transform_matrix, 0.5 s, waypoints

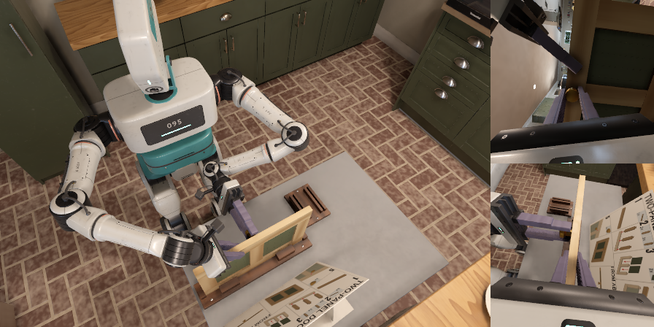R 560 13 259, -2 55 -84, 100 4 0, 19. L 533 75 260, 100 4 0, 1 -26 -97, 30. Base. Camera 848 -90 1171, -50 24 -83, 46 89 -2
right matrix: -0.033 0.999 -0.021 0.560 0.836 0.039 0.547 0.013 0.547 0.000 -0.837 0.259; gripper: 0.019
left matrix: 0.036 0.010 0.999 0.533 -0.965 -0.260 0.038 0.075 0.260 -0.966 0.000 0.260; gripper: 0.030
base: 0.000 0.000 0.000

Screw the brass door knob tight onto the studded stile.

right matrix: -0.032 0.999 -0.023 0.561 0.837 0.040 0.545 0.012 0.546 -0.002 -0.838 0.258; gripper: 0.000
left matrix: 0.036 -0.003 0.999 0.533 -0.993 0.114 0.036 0.075 -0.114 -0.993 0.001 0.260; gripper: 0.000
